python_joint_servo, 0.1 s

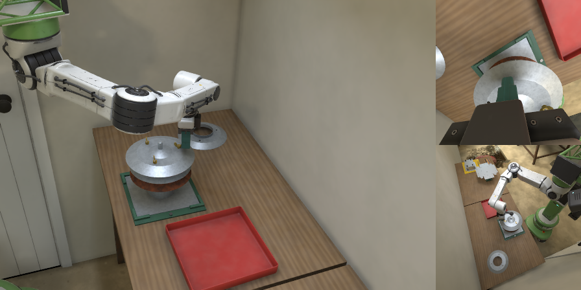R joints 81 93 -104 108 -92 76 -116, 697 -194 203, 0 1 -100, -62 -79 0, 0. Torso joints 557. Base. Camera 5 -1141 1044, 54 61 -58, 78 -63 6
arm.servo_j([1.415, 1.616, -1.820, 1.878, -1.598, 1.318, -2.018])
arm.gripper.move(0.000)
torso.move(0.557)
base.move(0.000, 0.000, 0.000)

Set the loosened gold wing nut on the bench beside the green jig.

arm.servo_j([1.415, 1.616, -1.820, 1.879, -1.600, 1.317, -2.015])
